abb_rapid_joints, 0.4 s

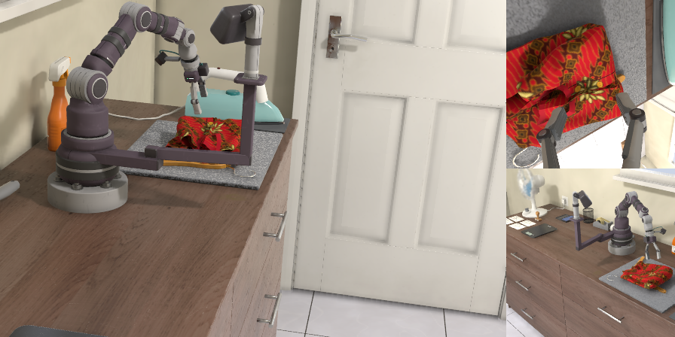R joints 25 42 4 75 4 39 65, 368 -159 139, 38 -16 -91, 93 1 38, 60. Camera -1592 -588 703, 93 14 -34, 17 -98 6
MoveAbsJ [25.4,42.4,4.1,74.9,3.8,38.5,65.4], vmax, fine, tool0;
g_MoveTo 60.3;

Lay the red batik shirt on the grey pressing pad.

MoveAbsJ [26.0,30.7,4.7,82.1,3.9,43.2,65.7], vmax, fine, tool0;
